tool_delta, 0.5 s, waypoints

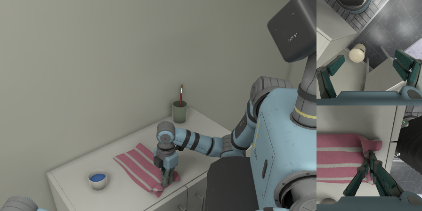R 15 852 818, 0 100 0, 64 0 -77, 3. L -263 680 345, 0 100 0, -13 0 -99, 120. Camera 871, -1 53 85, 100 2 0

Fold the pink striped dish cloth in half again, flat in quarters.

R500483448535497500502 L500500500
